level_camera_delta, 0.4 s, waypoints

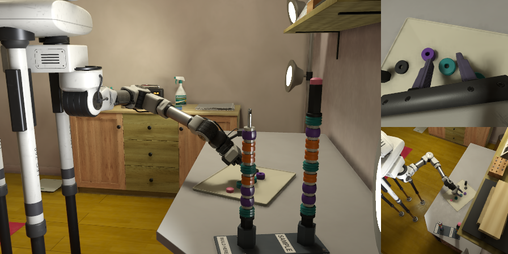R 225 443 1294, 74 67 -3, -5 0 -100, 46. Base. Camera 499, 0 21 98, 100 1 0

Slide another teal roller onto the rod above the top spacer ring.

R500529500 B500500500
